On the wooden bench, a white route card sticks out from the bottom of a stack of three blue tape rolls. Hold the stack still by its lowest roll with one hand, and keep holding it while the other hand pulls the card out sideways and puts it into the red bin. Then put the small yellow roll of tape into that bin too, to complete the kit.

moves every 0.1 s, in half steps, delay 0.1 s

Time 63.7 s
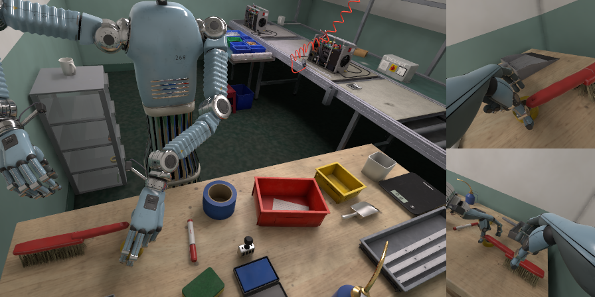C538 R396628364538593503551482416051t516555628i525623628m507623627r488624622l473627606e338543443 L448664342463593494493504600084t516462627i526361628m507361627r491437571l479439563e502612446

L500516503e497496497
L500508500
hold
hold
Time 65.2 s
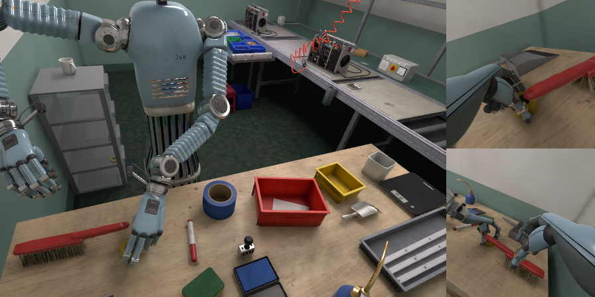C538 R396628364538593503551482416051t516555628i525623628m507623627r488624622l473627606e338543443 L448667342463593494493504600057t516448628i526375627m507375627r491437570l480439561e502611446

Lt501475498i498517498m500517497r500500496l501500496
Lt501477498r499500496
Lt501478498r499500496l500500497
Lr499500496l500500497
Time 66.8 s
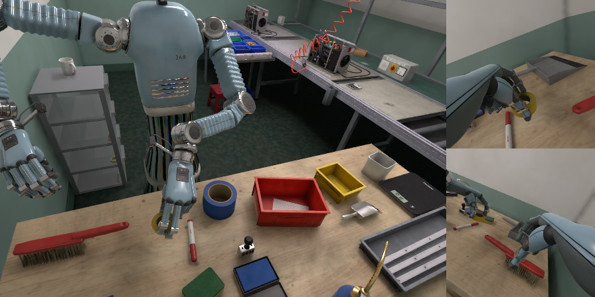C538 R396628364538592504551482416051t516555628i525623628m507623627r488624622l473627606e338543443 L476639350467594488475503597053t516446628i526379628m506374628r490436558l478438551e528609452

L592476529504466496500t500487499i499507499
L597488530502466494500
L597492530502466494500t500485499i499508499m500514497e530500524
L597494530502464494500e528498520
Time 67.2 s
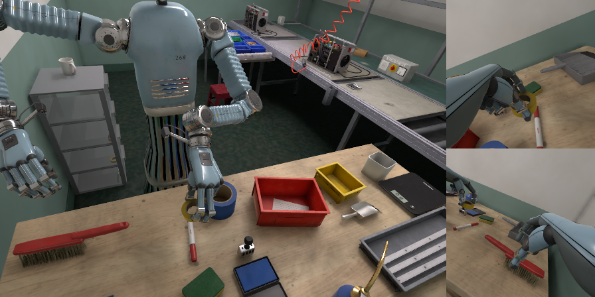C538 R396628364538592504551482416051t516555628i525623628m507623627r488624622l473627606e338543443 L496635356474595483452503588053t516446628i526379627m507374628r490436558l478438551e535610458

L598494528502464494500t500486500i499507500m500513498e522498517
L597494527504464496500t500487500e521498516
L595494528504464496500i499506500e521496513
L597494530502464494500t500486499i499507499e519496512
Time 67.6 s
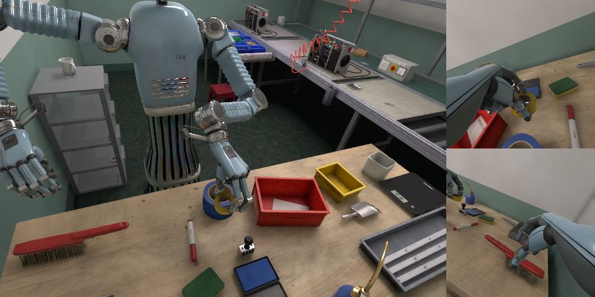C538 R396628364538593503551482416051t516555628i525623628m507623627r488624622l473627606e338543443 L517633362482596479431503572053t516446628i526379628m506374628r490435558l478438551e540610462

L598492528502464494500t501484498i499508499m500515497e518494510
L598492528502464494500i499509499e516492509
L595494528502464494500e515490508
L595494528505464494500t500486500i499508500m500513498
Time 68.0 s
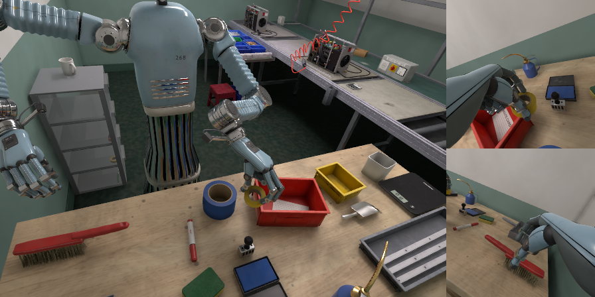C538 R396628364538593503551482416051t516555628i525623628m507623627r488624622l473627606e338543443 L539632368492597477414505551052t516445628i526379627m506374628r490435558l478438551e544608464

L594494527504466493500t500488500i499507500m501512498
L594504527502466494500t500489500i499506499m501511498
L589518526502468494500m500512498
L566548519501476496500t500488499e500504506
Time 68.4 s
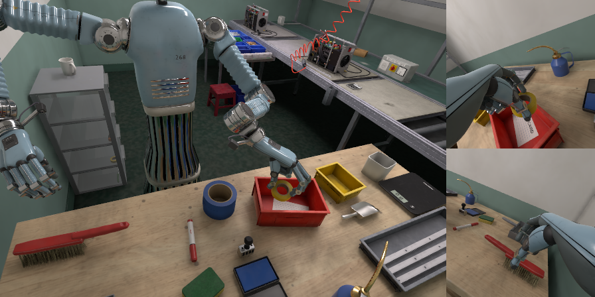C538 R396628364538593503551482416051t516555628i525623628m507623627r488624622l473627606e338543443 L560633374501598479404507527053t516446628i526379627m507374628r490435558l478438551e546607465

L539574510500486497500m500513498e492516509
L516584506501492499500e485524508
L503580503
L497570500
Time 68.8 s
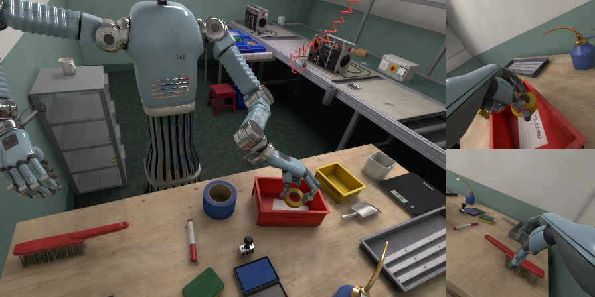C538 R396628364538593503551482416051t516555628i525623628m507623627r488624622l473627606e338543443 L569648376505598480402508517053t516446628i526379627m506374628r490435558l478438551e543611466

L497562500t500489500i499505500m501511498
L499552501
L499542501
L500532500
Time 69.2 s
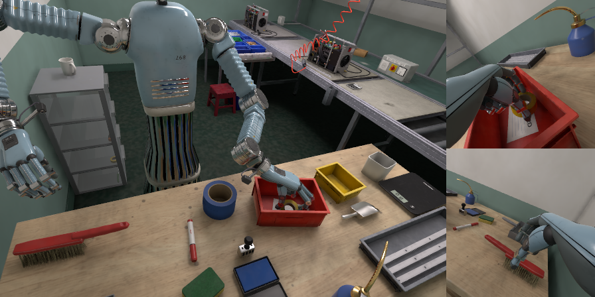C538 R396628364538593503551482416051t516555628i525623628m507623627r488624622l473627606e338543443 L568661376505598480402508517053t516446628i526379627m507374628r490435558l478438551e540615467

L500524500
hold
L500508503
hold
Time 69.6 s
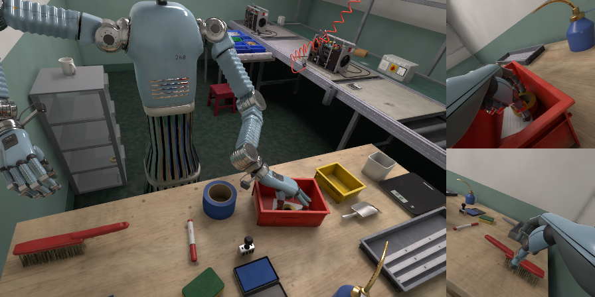C538 R396628364538593503551482416051t516555628i525623628m507623627r488624622l473627606e338543443 L568664376505598480402509517053t516446628i526379627m507374628r490435558l478438551e539615467

hold
L500500500500500500500
hold
hold
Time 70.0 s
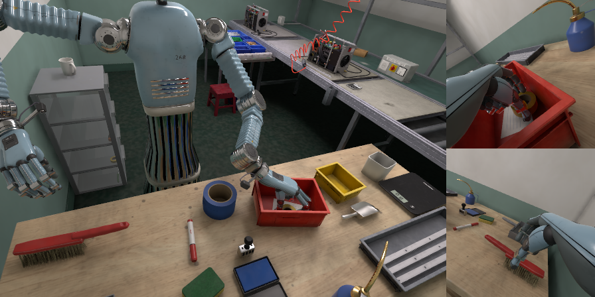C538 R396628364538593503551482416051t516555628i525623628m507623627r488624622l473627606e338543443 L568664376505598479402509517053t516446628i526379627m507374628r490435558l478438551e539616467

hold
L500500500500500500500
hold
hold
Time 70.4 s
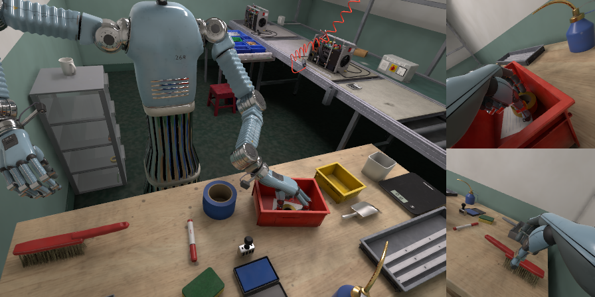C538 R396628364538593503551482416051t516555628i525623628m507623627r488624622l473627606e338543443 L568664376505598479402509517053t516446628i526379627m507374628r490435558l478438551e539616467

hold
L500500500r500499500
Lr501499500l500500499
Lr502499500l499500499
Li498506500m500513498r501500500l499500500
hold
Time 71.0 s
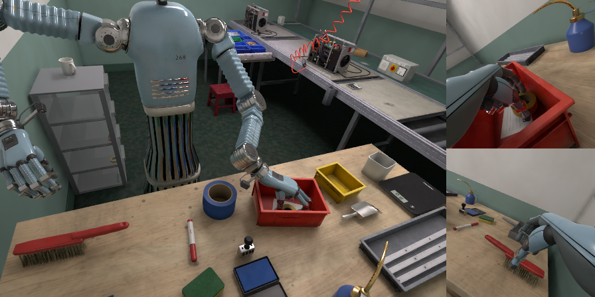C538 R396628364538593503551482416051t516555628i525623628m507623627r488624622l473627606e338543443 L568664376505598479402509517053t516446628i526379627m507374628r492435558l477438550e539616467

Lt500494500i499504500m500507499
Lt500499500i501500500m500501500r501500500
Lt500502500i501498500m500498500
Lt500504500i500496500m500496500
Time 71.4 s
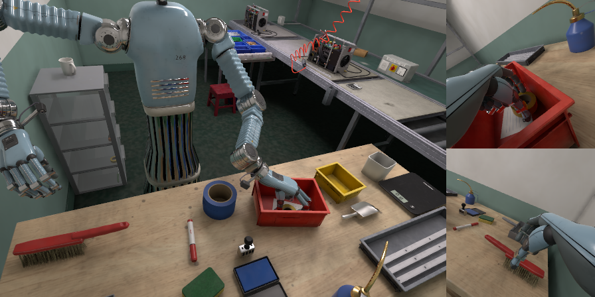C538 R396628364538593503551482416051t516555628i525623628m507623627r488624622l473627606e338543443 L568664376505598479402509517056t516447628i526378627m506372628r492435558l477438551e539616467

Lt500509500i500487500m500491500r500501502l500500502
Lt500512500i499485500m500490500r499500505l502502504
Lt500508500i500490500m500495500r498501505l502501508
Lm500499499r499501508l502500504
